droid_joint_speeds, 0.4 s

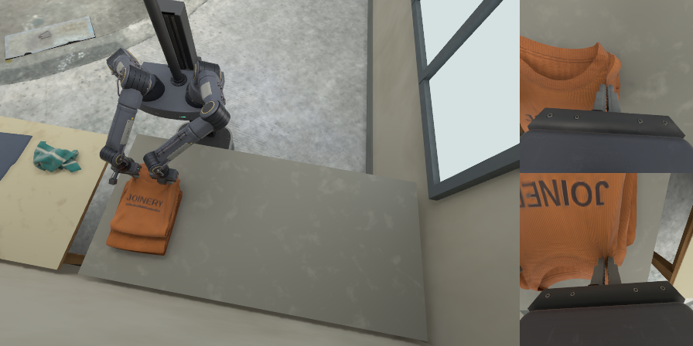R joints -48 76 -64 84 -129 -58 -19, 533 -91 915, 0 0 -100, -1 -100 0, 6. L joints 12 65 42 82 -65 68 -129, 541 84 916, 0 0 -100, 1 100 0, 2. Torso joints 591. Base. Camera 913 522 2069, -38 -1 -92, -12 99 4

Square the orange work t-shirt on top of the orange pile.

[-0.05, -0.03, 0.04, 0.17, 0.04, 0.09, -0.07, 0.94, 0.03, -0.04, -0.02, 0.18, -0.03, -0.09, 0.11, 1.00, 0.000, 0.000, 0.000, 0.000]
